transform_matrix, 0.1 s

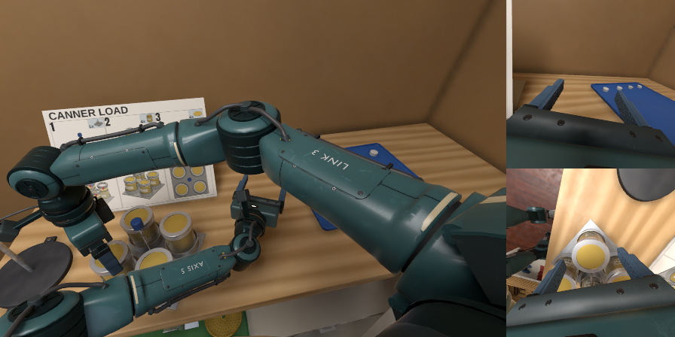R 463 111 116, -1 0 -100, 95 33 -1, 95. L 491 -273 113, 74 -67 0, -67 -74 -1, 95. Base. Head -27 40. Camera 105 -39 546, 68 -35 -65, -46 -89 0
right matrix: -0.325 0.946 -0.010 0.463 0.946 0.325 0.002 0.111 0.005 -0.009 -1.000 0.116; gripper: 0.095
left matrix: -0.003 -0.669 0.744 0.491 -0.007 -0.744 -0.669 -0.273 1.000 -0.007 -0.003 0.113; gripper: 0.095
base: 0.000 0.000 0.000
head: -0.478 0.704

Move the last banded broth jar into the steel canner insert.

right matrix: -0.325 0.946 -0.012 0.455 0.946 0.325 0.001 0.103 0.005 -0.011 -1.000 0.157; gripper: 0.100
left matrix: -0.003 -0.669 0.744 0.491 -0.008 -0.744 -0.669 -0.273 1.000 -0.008 -0.003 0.113
head: -0.476 0.704
